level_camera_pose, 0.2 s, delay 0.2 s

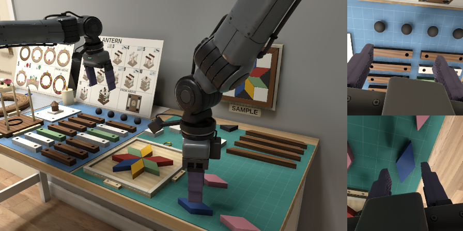R 45 363 535, 0 100 0, -15 0 -99, 48. L -264 280 1076, 10 99 13, 79 0 -62, 94. Base. Camera 1219, 0 35 94, 100 1 0
R511591384500600500485500401048 L434570519510599513579500438094 B500500500

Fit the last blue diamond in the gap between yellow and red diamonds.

R511598384
